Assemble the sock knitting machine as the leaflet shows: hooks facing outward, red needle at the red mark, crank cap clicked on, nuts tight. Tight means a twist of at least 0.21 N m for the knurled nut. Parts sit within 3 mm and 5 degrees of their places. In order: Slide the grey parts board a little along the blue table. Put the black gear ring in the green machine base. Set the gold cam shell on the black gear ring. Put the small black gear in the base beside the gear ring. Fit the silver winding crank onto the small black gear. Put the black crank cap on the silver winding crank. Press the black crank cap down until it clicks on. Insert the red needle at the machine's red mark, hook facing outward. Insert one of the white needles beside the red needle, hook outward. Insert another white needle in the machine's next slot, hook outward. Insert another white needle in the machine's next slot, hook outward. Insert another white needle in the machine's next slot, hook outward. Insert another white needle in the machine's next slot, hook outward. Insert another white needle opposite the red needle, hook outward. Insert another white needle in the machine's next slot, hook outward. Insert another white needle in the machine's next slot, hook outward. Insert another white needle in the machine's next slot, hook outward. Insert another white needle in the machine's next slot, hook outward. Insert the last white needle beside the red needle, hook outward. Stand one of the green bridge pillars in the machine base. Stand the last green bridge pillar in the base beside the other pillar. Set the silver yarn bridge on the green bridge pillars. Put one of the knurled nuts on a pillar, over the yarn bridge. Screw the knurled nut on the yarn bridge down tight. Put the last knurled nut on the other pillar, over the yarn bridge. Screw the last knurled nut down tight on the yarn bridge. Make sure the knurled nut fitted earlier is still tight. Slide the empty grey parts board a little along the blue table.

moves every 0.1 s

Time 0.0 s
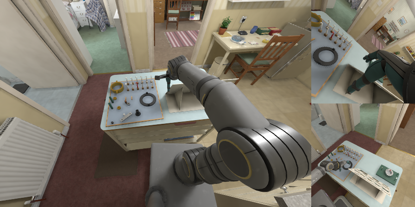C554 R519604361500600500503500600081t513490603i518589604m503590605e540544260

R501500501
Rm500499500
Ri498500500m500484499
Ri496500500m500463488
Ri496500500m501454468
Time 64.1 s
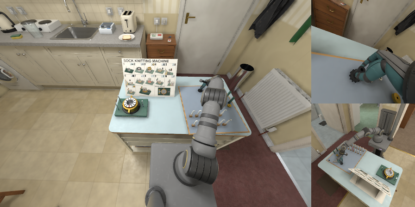C554 R600661410477597513550500587008t513524604i513553605m506537560e561586319

R497484499
R486475495500496500500m500500497
R469470489500493500500
R451472481500488500500
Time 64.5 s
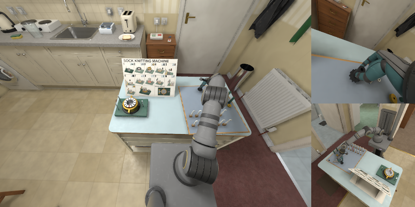C554 R597654408477597512547500588007t513525604i513553605m506537556e559580317

R437477476500485500500m500500498
R428482473500483500500e477458473
R424484472499482500500
R423486471499482500500m500501498
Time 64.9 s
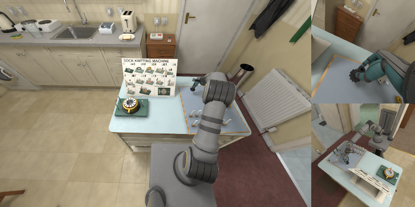C554 R575647401476597509531499595007t513525604i513553605m506537554e553565308

R423486471499482500500
R424486471499482501500
R423486471499482501500
R423487471499481501500
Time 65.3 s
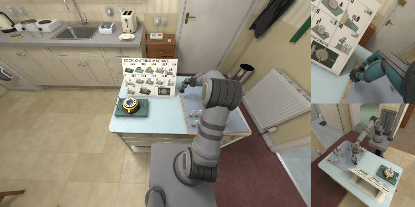C554 R550643391475597503512500599008t513525604i513553605m506538553e547556299

R423487472500481500500
R424487472500481500500
R424486472500482500500
R424486471499482501500
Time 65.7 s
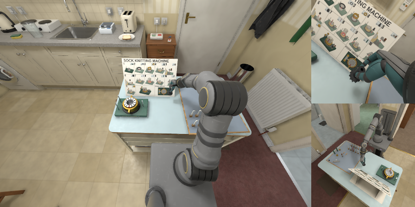C554 R525639382475597498491499600008t513525604i513553605m506538553e541551292

R424486471499482501500
R424486472499482500500
R424486472499482500500
R426487473500483500500
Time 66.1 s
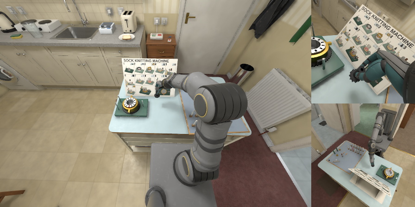C554 R500634373476597492471500596008t513525604i513553605m506538553e536549287

R429488474500484501500
R441494478500486501500
R457502484500489501500
R476507490
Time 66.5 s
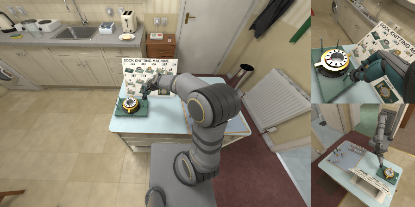C554 R480632365477597489456500590008t513525604i513553605m506538553e532549286

R489507495
R497503498500499500500
hold
hold
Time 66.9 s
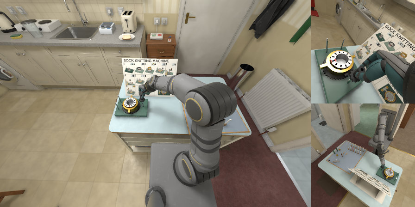C554 R477634364477597488453500588008t513525604i513553605m506538553e532550287

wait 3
R501500501
hold
Rt503517494
hold
hold
R501500500501501500500
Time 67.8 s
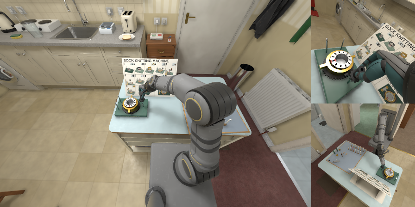C554 R477634364477597488453500588008t514525604i513553605m506538553e532550287

R501501499502502500500
R500502499
R500503499
R500504500
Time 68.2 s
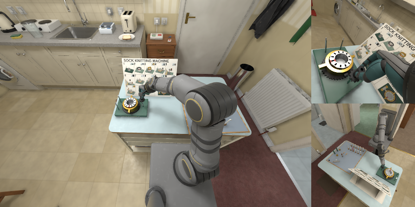C554 R477635364477597490455498589008t514525604i513553605m506538553e532550286

R501504500
R501504500
R501504500
R501504500
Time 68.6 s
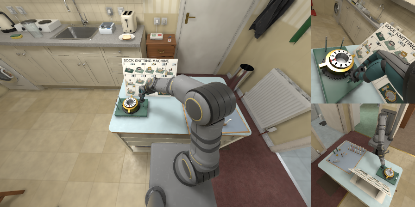C554 R476636364477597490455498589008t514525604i513553605m506538553e532550287

R501505500
hold
hold
hold
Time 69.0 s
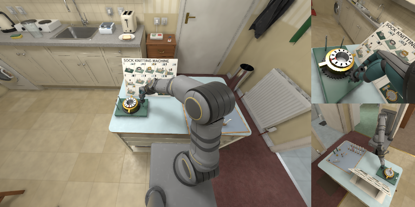C554 R477637364477597490455498589008t514525604i513553605m506538553e532550288

hold
R501508500
R501517500
R501526500
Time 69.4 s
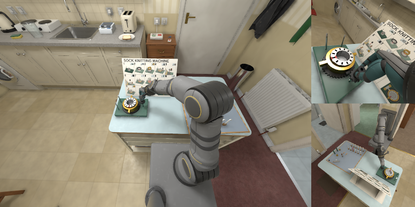C554 R477641364477597490455498589008t514525604i513553605m506538553e532551289

R501530501
R501531501t500517495i503482493
R501530500
R501526500
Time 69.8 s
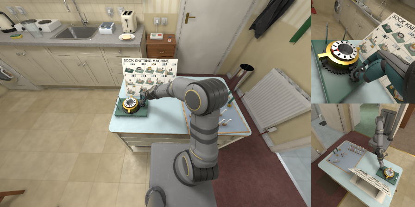C554 R477651364477597490455499589008t513525604i513553605m506538553e534554296

R501520500
hold
hold
R501501500
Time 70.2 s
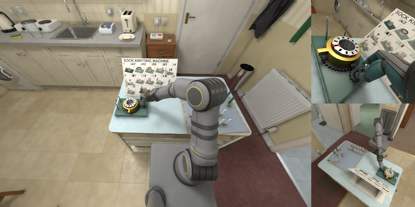C554 R477655364477597490455499589008t513525604i513553605m506538553e537557301

hold
hold
Rt503517494
Rt501509497i501491497
Rt499500500i500499500
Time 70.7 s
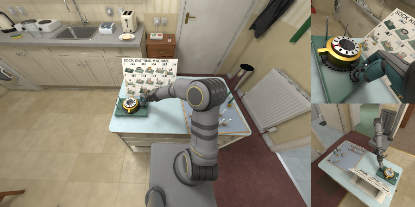C554 R477655364477597490455499589008t513524604i513553605m506538553e537557301

Rt499499500i500501500
Rt500499500i500501500
Rt500498500i500502500
Rt500498500i500502500
Rt500493500i500507500m500499504
